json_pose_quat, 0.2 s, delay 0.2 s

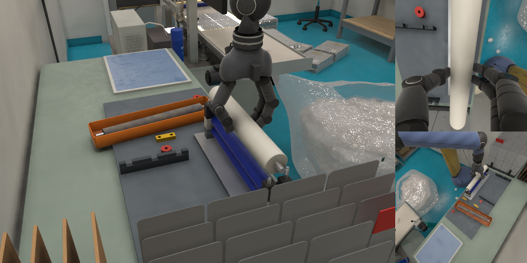R 604 -498 1027, 0 0 -100, -99 17 0, 41, tips 0 -32 176, 15 32 178, -15 31 178. Base. Camera 1008 56 1442, -39 -74 -54, -88 47 -2
{"arm": {"position": [0.604, -0.498, 1.027], "rotation": [0.002, -0.646, 0.764, -0.001], "gripper": 0.041, "thumb": [0.000, -0.032, 0.176], "index": [0.015, 0.032, 0.178], "middle": [-0.015, 0.031, 0.178]}, "base": [0.000, 0.000, 0.000]}

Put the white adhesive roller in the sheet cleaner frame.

{"arm": {"position": [0.605, -0.498, 1.024], "gripper": 0.027, "thumb": [0.000, -0.009, 0.168], "index": [0.015, 0.012, 0.172], "middle": [-0.015, 0.013, 0.173]}}
